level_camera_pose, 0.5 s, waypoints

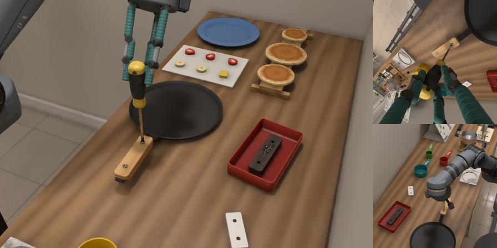R -88 430 646, -17 81 -56, 27 59 76, 39. Camera 647, 1 65 76, 100 -1 0
R478607412483581444527559576039

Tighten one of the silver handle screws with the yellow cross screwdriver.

R479608411468581450546559567030
